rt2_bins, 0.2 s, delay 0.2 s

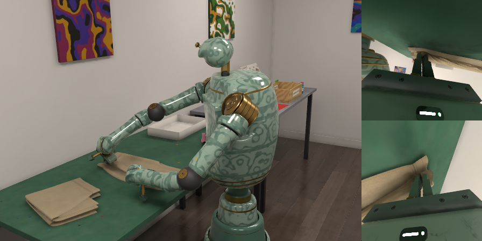R 627 -338 39, 11 -73 -68, 63 -48 62, 7. L 362 -38 23, -52 -66 -54, 79 -62 0, 4. Base. Camera 443 1526 764, -11 -96 -27, -99 13 -3

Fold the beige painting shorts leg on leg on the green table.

0 128 128 128 128 128 128 237 128 128 128 128 128 128 255 128 128 128
